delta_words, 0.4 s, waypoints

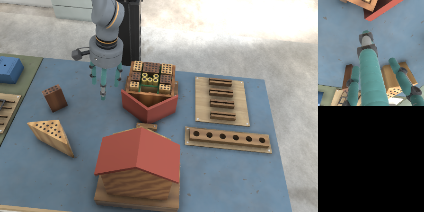R -152 717 584, -13 99 -5, 86 9 -50, 76. Base. Camera 1666, 5 81 58, 100 -6 0

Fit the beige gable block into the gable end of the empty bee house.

R left 115 down 8 near 107 tipnear 5 cw 19 tipright 6 B500500500
